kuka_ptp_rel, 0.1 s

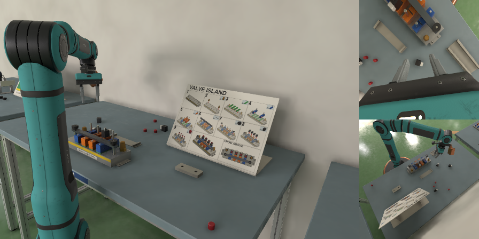R joints -31 -4 103 -3 95 -14, 493 251 180, -17 -17 -97, -72 70 1, 52. Camera -385 -568 469, 88 37 -31, 40 -92 4

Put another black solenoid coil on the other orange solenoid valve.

PTP_REL {A1 0.93, A2 2.35, A3 -1.61, A4 2.25, A5 2.21, A6 6.07}
